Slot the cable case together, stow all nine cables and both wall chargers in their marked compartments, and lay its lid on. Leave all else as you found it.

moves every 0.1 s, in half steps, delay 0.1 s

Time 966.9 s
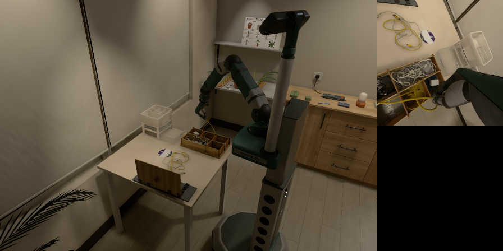C530 R531724677549586513413547516000t515543625i524547625m503545624e565602617

R503500523516404481500
R503500518514426485500
R501500510507462492500i497491496
hold
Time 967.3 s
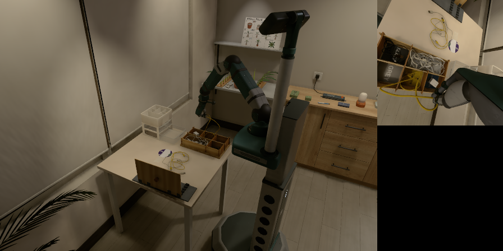C530 R531723683539577550425558469000t515543625i524547625m503544624e564602617

hold
R502500501500500500500
hold
hold
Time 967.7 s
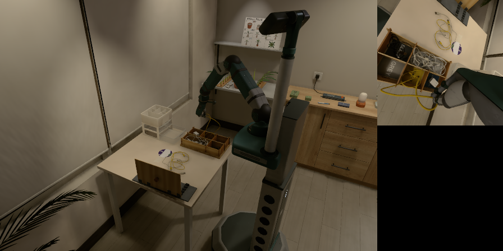C530 R531723684537576553427559465000t515543624i525547625m503544624e565602617

hold
hold
hold
hold
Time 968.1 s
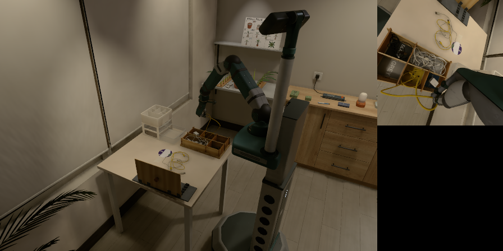C530 R531723684537576553427559466000t515543624i525547625m503544624e565602617

hold
hold
hold
R517510494503498499500
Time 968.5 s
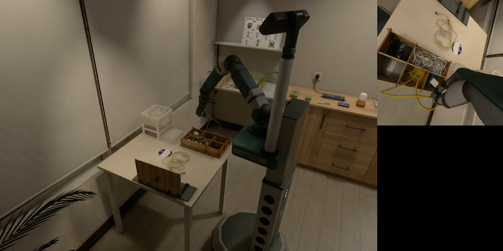C530 R531723684537576553427559466000t515543624i525547625m503544624e565602617

R535520488504496500500
R544526484504494500500
R543526486505494499500
R545528487505496499500
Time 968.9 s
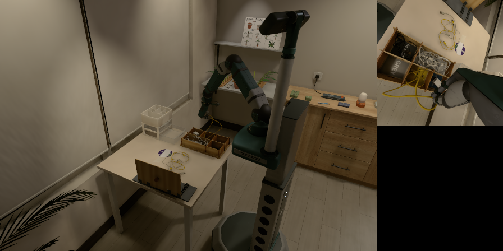C530 R536727682536575556428560465000t515543624i525547625m503544624e566601617

R545528487507496500500
R545528487507496500500
R543526486
R540528486503506502500
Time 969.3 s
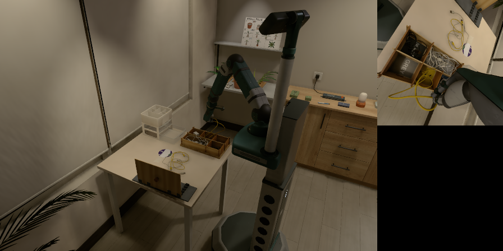C530 R546733679534572561429562466000t515543624i525547625m503544624e570601619

R535532488503518506500
R513532494499546518500
R491530499493574528500
R478528501490590533500
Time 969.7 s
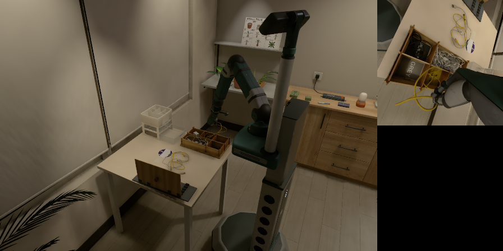C530 R551739677541575552419556483000t515543624i525547625m503544624e570604622

R475526504490592538500
R474526501490592538500
R476528502491590539500
R479534497496582539500
